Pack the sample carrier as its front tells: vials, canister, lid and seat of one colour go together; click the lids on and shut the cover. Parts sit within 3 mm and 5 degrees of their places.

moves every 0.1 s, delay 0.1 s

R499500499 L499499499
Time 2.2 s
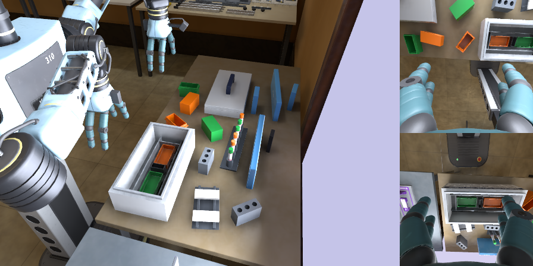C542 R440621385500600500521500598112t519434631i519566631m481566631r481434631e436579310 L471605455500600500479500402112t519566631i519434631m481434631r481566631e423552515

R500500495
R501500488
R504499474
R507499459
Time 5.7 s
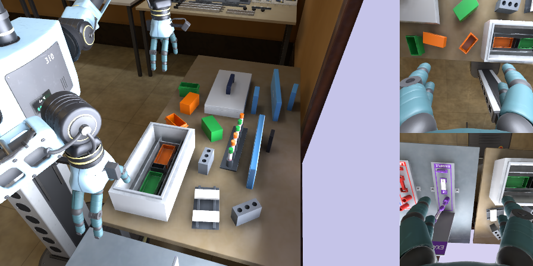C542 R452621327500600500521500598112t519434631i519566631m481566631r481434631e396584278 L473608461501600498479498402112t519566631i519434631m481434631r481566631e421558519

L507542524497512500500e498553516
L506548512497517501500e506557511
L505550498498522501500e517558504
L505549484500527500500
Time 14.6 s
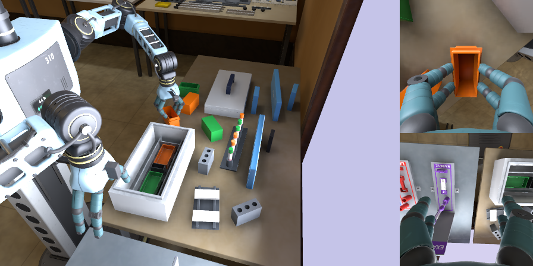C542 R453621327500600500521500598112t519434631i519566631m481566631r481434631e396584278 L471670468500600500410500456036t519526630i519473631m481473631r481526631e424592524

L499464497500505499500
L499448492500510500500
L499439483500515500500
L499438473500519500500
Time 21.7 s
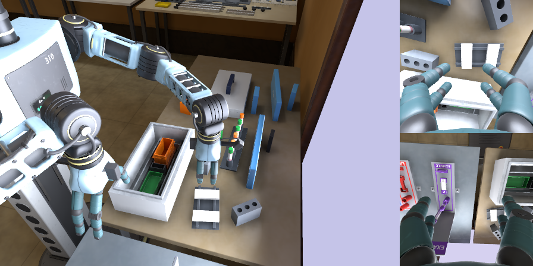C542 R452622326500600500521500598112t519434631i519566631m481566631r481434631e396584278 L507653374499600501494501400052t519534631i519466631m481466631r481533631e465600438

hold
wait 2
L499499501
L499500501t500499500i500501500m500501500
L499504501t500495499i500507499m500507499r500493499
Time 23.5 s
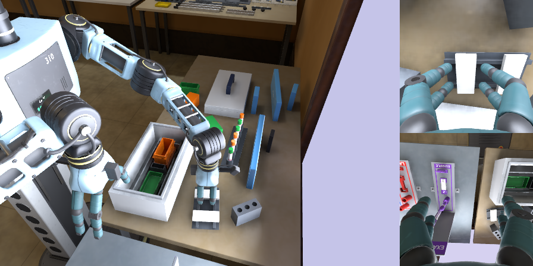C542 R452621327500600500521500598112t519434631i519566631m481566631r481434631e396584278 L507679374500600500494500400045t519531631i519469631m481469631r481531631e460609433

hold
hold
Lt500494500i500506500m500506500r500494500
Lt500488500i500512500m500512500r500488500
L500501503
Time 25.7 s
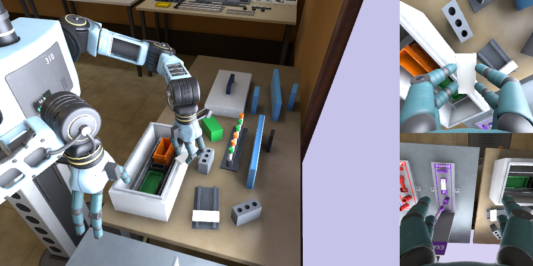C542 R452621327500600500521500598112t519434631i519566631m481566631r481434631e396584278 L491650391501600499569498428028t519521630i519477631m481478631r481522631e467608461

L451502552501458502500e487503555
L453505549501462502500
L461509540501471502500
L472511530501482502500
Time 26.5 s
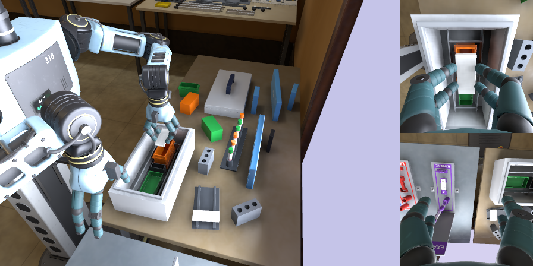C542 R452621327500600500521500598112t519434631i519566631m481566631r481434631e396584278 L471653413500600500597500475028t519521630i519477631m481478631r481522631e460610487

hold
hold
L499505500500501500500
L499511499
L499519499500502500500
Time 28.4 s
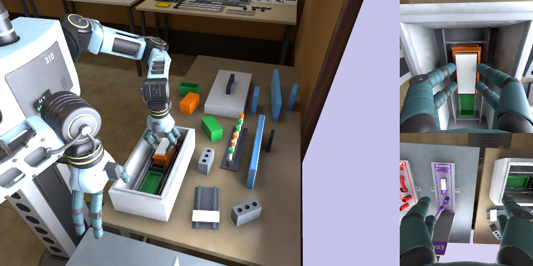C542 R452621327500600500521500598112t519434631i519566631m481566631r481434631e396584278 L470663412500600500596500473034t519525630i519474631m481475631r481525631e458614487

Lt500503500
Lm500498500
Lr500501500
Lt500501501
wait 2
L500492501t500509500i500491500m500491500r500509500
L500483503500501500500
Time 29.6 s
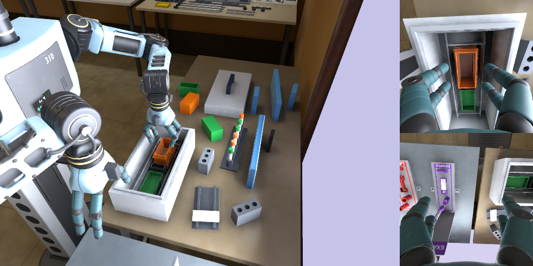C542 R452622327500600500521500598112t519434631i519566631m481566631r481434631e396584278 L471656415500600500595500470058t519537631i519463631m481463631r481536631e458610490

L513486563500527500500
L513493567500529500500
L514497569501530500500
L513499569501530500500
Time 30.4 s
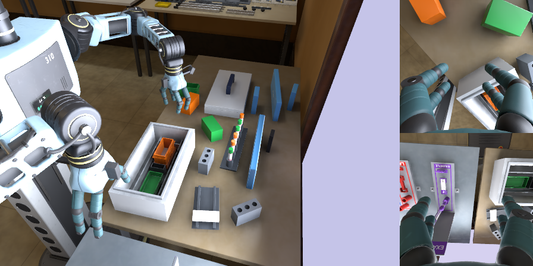C542 R452621327500600500521500598112t519434631i519566631m481566631r481434631e396584278 L480649455500600500562500422058t519537631i519463631m481463631r481537631e437595518

L514500570501531500500
L514500570501531499500
L514500569501530499500
L514500569500530499500
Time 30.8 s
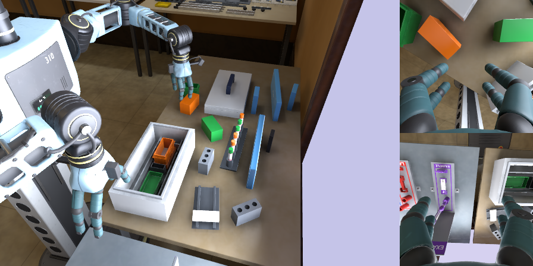C542 R452621327500600500521500598112t519434631i519566631m481566631r481434631e396584278 L485650477499600500533500406058t519537631i519463631m481463631r481537631e425588524

L514501569500531500500
L514502568500530500500
L514503568501528499500
L513505564501523499500
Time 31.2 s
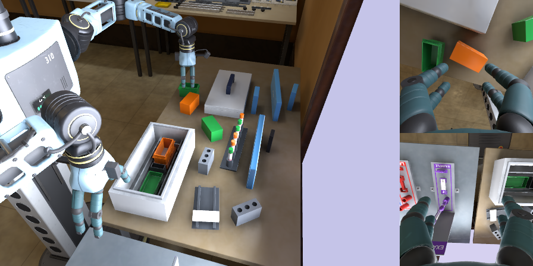C542 R452621327500600500521500598112t519434631i519566631m481566631r481434631e396584278 L490650499499600499500499400059t519537631i519463631m481463631r481537631e419584526

L510507553501516499500
L506508538501510500500
L503506522
hold
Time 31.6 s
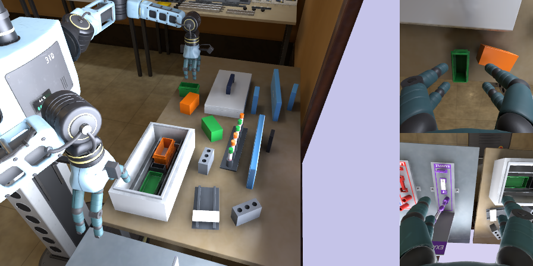C542 R453621327500600500521500598112t519434631i519566631m481566631r481434631e396584278 L494652518500600499479499402059t519537631i519463631m481463631r481537631e419584526

hold
hold
hold
hold
hold
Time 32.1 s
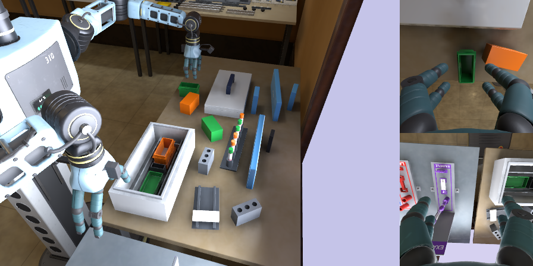C542 R453621327500600500521500598112t519434631i519566631m481566631r481434631e396584278 L494653520499600500478500403059t519537631i519463631m481463631r481537631e419584526

L499499498
hold
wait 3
L499504499
L498510499
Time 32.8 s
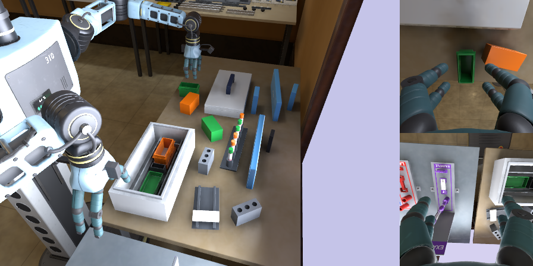C542 R453621327500600500521500598112t519434631i519566631m481566631r481434631e396584278 L494653520499600500478500403059t519537631i519463631m481463631r481537631e419584526

L498522500500499499500
L497532500
L498536500
L498535500
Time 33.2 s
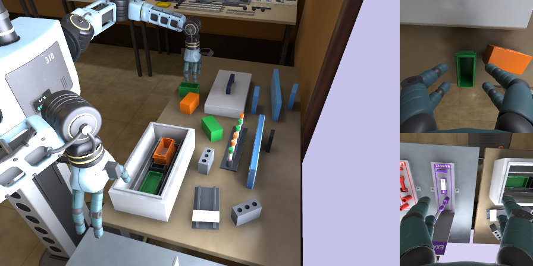C542 R453621327500600500521500598112t519434631i519566631m481566631r481434631e396584278 L494659520500600500478500402059t519537631i519463631m481463631r481537631e420585526

L499528500
L499521499
L499512499
hold
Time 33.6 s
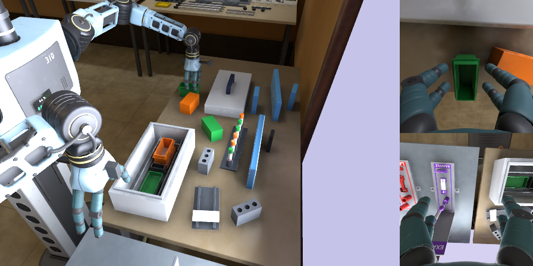C542 R453621327500600500521500598112t519434631i519566631m481566631r481434631e396584278 L494669520500600500478500402059t519537631i519463631m481463631r481537631e422588525

hold
L499500500
hold
hold
L498499500t500494500i500506500m500506500r500494500
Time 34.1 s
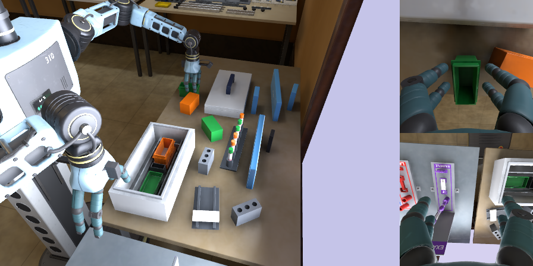C542 R453621327500600500521500598112t519434631i519566631m481566631r481434631e396584278 L494671520500600500478500402059t519537631i519463631m481463631r481537631e422588525

Lt500488500i500512500m500512500r500488500
Lt500488500i500512500m500512500r500488500
Lt500489500i500512500m500512500r500488500
Lt500496499i500506499m500506499r500494499
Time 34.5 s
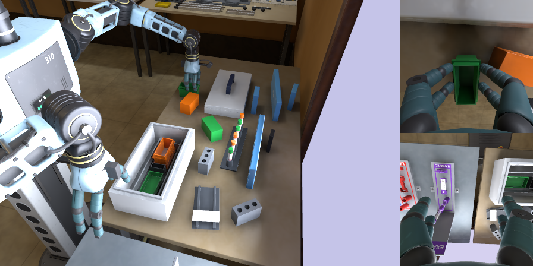C542 R453621327500600500521500598112t519434631i519566631m481566631r481434631e396584278 L494671520500600500478500402040t519527631i519472631m481472631r481528631e422588525

Lt500495498i500509498m500509498r500491498
Lt500494498i500511497m500511497r500490497
L499498500t500493498i500512497m500512497r500489497
L499491499t500492498i500513497m500513497r500488497
L499481499500499500500t500491498i500514496m500514496r500486496
L498465495500497500500i500515496m500515496r500485496
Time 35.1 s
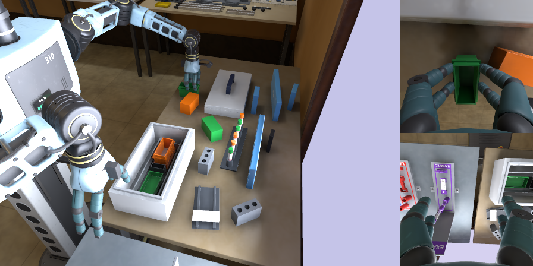C542 R453621327500600500521500598112t519434631i519566631m481566631r481434631e396584278 L494670520500600500478500402037t519526631i519473631m481473631r481527631e422588525

L496450490500494500500t500490497i500516495m500516495r500484495
L494443478500489500500t500489497i500518495m500518495r500483495
L491442468500484500500t500488497i500519494m500519494r500481494e490491503
L489448455500480500500t500487497i500520494m500520494r500480494e493496502
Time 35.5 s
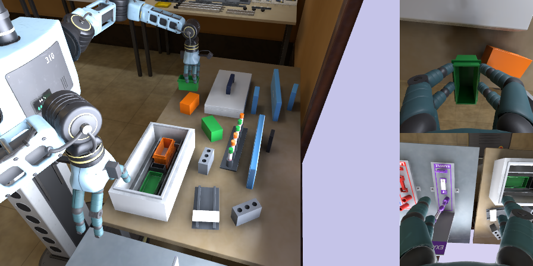C542 R453621327500600500521500598112t519434631i519566631m481566631r481434631e396584278 L493657517501600500484500401037t519526630i519473631m481473631r481526631e419584526

L487456446500478500500t500487496i500521493m500521493r500479493
L485466439500477501500t500486496i500523492m500523492r500478492
L484475434500477501500
L483483431500476501500
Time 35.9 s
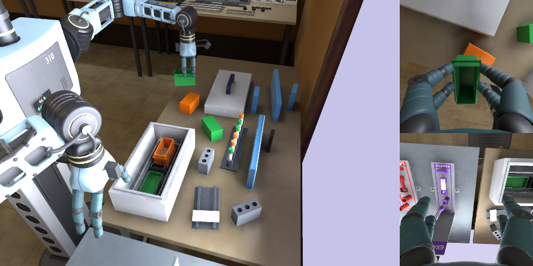C542 R453621327500600500521500598112t519434631i519566631m481566631r481434631e396584278 L490642502501600501507500400036t519526630i519473631m481474631r481526631e417583527

L483489430499476500500
L483494429499476500500
L483497429499476500500
L482499428499476500500
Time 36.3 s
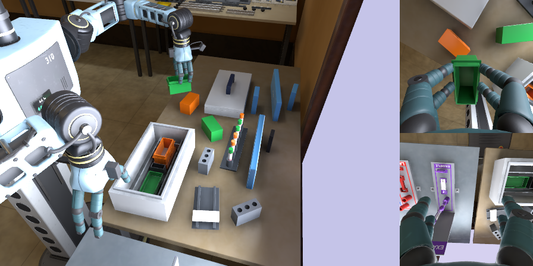C542 R453621327500600500521500598112t519434631i519566631m481566631r481434631e396584278 L485638480501600501532501405036t519526630i519473631m481474631r481526631e423586525

L482499429499477500500e542521479
L483499429499477500500e547522471
L483499429499477500500e548521467
L483500429500476500500e550521460
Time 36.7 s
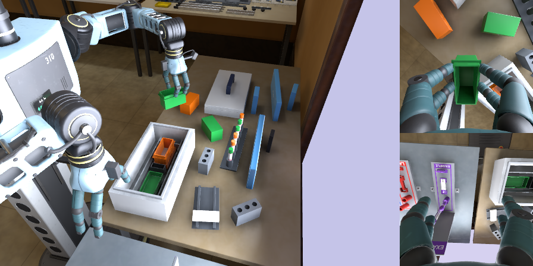C542 R453621327500600500521500598112t519434631i519566631m481566631r481434631e396584278 L480638457501600501555500417036t519526630i519473631m481474631r481526631e436593519

L483500429500476500500
L483500429499476500500
L483499429499476500500e543507447
L482500430499476500500e540494444
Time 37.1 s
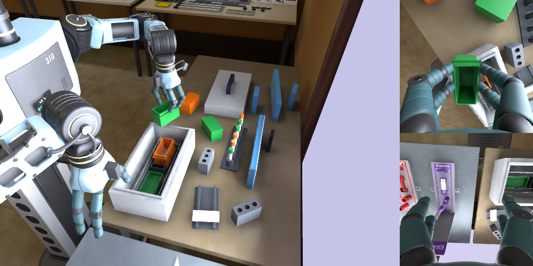C542 R453621327500600500521500598112t519434631i519566631m481566631r481434631e396584278 L475638434500600501575500434036t519526630i519473631m481474631r481526631e452599505

L483500431499476500500e536490440
L482502431499477500500e531489438
L483502430499477500500e526489436
L483504431499480500500e520492434
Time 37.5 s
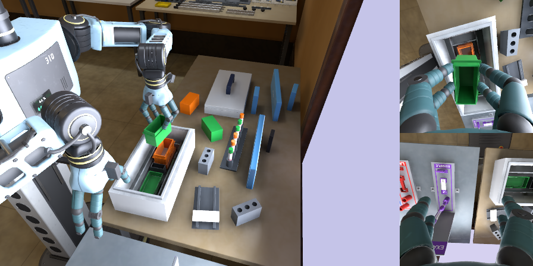C542 R452622327500600500521500598112t519434631i519566631m481566631r481434631e396584278 L470638412500600501590500456036t519526630i519473631m481474631r481526631e464598486

L484505434499484500500
L486507446499489500500
L490507461
L494506478
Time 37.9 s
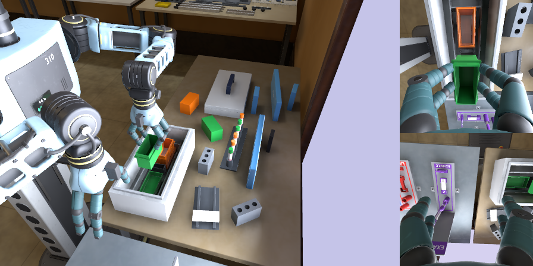C542 R452622327500600500521500598112t519434631i519566631m481566631r481434631e396584278 L465640391500600501596501473036t519526630i519473631m481474631r481526631e470596465

hold
L499501498
hold
hold
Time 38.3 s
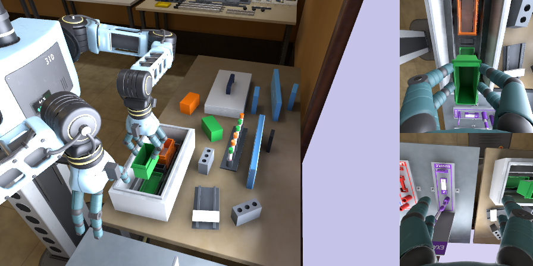C542 R452621327500600500521500598112t519434631i519566631m481566631r481434631e396584278 L463642385500600501597500476036t519526630i519473631m481474631r481526631e470597460

hold
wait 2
L499500503
hold
hold
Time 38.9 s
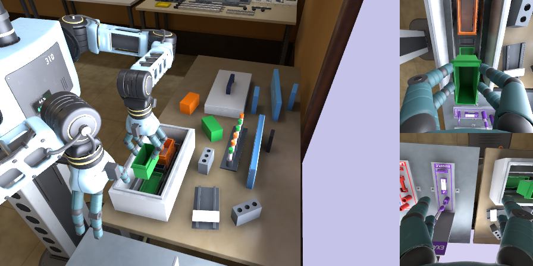C542 R452622327500600500521500598112t519434631i519566631m481566631r481434631e396584278 L463642385500600500597500476036t519526630i519473631m481474631r481526631e470597460

L500499502
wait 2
L499506501
L500515501
L500529501
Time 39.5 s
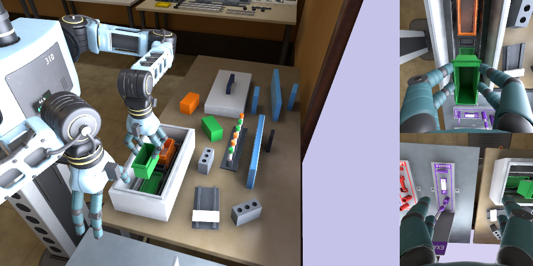C542 R452622327500600500521500598112t519434631i519566631m481566631r481434631e396584278 L464642385500600500597500476036t519526630i519473631m481474631r481526631e470597461

L500539501499500500500
L500542502
L499540502
L499533502
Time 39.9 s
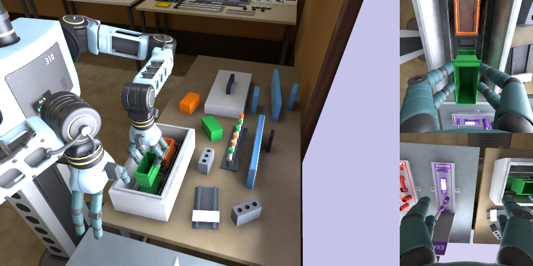C542 R452622327500600500521500598112t519434631i519566631m481566631r481434631e396584278 L464653385499600500597501476036t519526630i519473631m481474631r481526631e469601461

L499527501
L499522501
L499517501i500524491m500524491r500477492
L499511501
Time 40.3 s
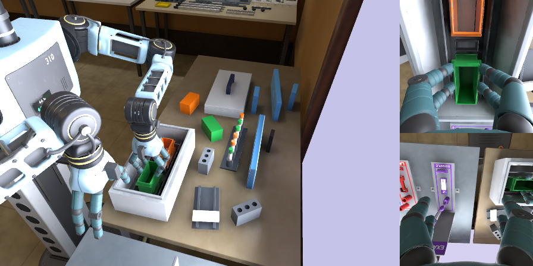C542 R452621327500600500521500598112t519434631i519566631m481566631r481434631e396584278 L464663385499600500597500476036t519526630i519473631m481474631r481526631e468606462

hold
L499502501
hold
hold
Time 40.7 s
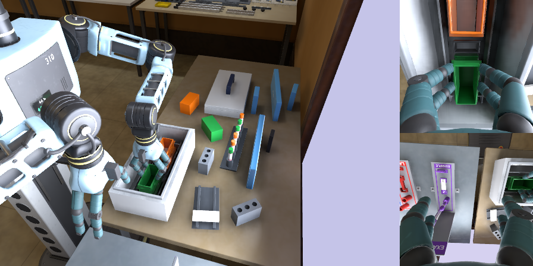C542 R452622327500600500521500598112t519434631i519566631m481566631r481434631e396584278 L464666385500600500597500476036t519526630i519474631m481474631r481526631e467607462

hold
Rt500512500i500488500m500488500r500512500 Lt500493499i500512497m500512497r500488497
Lt500499500i500499500m500499500r500499500
Rt500511500i500489500m500489500r500511500 Lt500502500i500498500m500498500r500502500
Rt500510499i500490499m500490499r500510499 Lt500504500i500496500m500496500r500504500
